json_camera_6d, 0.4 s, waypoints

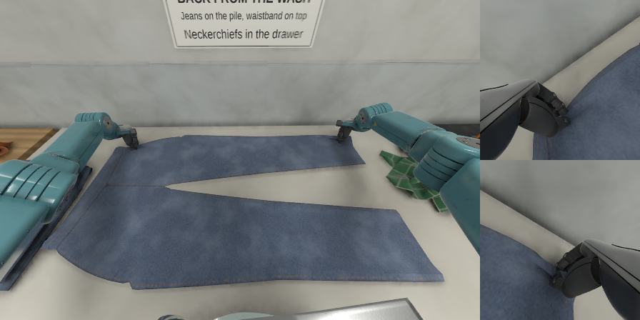R 450 -89 744, 0 67 74, 35 -70 63, 0, tips 18 41 123, 23 56 125, 5 56 124. L -453 -57 715, 0 66 75, 31 71 -63, 0, tips 18 -42 122, 23 -57 125, 4 -57 124. Base. Head -6 48. Camera 1327, 0 -67 -74
{"right": {"position": [0.450, -0.089, 0.744], "rotation": [-0.937, -0.260, 0.233, 0.349, -0.698, 0.625], "gripper": 0.000, "thumb": [0.018, 0.041, 0.123], "index": [0.023, 0.056, 0.125], "middle": [0.005, 0.056, 0.124]}, "left": {"position": [-0.453, -0.057, 0.715], "rotation": [0.952, -0.229, 0.203, 0.305, 0.712, -0.632], "gripper": 0.000, "thumb": [0.018, -0.042, 0.122], "index": [0.023, -0.057, 0.125], "middle": [0.004, -0.057, 0.124]}, "base": [0.000, 0.000, 0.000], "head": [-0.106, 0.837]}

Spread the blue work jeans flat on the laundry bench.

{"right": {"position": [0.449, -0.092, 0.735], "rotation": [-0.937, -0.257, 0.236, 0.349, -0.695, 0.628], "gripper": 0.000, "thumb": [0.018, 0.066, 0.111], "index": [0.020, 0.039, 0.117], "middle": [0.005, 0.047, 0.120]}, "left": {"position": [-0.453, -0.060, 0.708], "rotation": [0.952, -0.226, 0.205, 0.305, 0.708, -0.637], "gripper": 0.000, "thumb": [0.018, -0.065, 0.111], "index": [0.020, -0.040, 0.117], "middle": [0.005, -0.050, 0.121]}, "base": [0.000, 0.000, 0.000], "head": [-0.105, 0.837]}
